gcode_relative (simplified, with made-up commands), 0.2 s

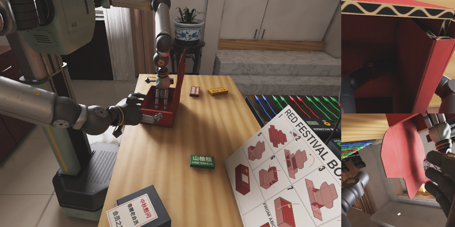R 467 -246 187, 40 85 -35, -85 49 21, 75, tips 0 -49 145, 23 44 146, 0 44 146, -23 44 147. L 465 116 11, 7 10 -99, 3 99 10, 5, tips 0 13 127, 23 -103 128, 0 -9 128, -23 -100 131. Base. Camera 619 -817 586, -10 81 -58, 99 15 3

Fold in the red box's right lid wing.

T1 G91 G1 X10.6 Y-8.1 Z2.3 A2.4 B-5.9 C-1.0 S67.7
T1 M100 (thumb) 0.0 3.2 0.0
T1 M100 (index) 0.0 -2.9 0.0
T1 M100 (middle) 0.0 -2.6 0.0
T1 M100 (ring) 0.0 -3.9 0.0
T2 G91 G1 X0.0 Y0.0 Z0.0 A0.0 B0.0 C0.0 S0.0
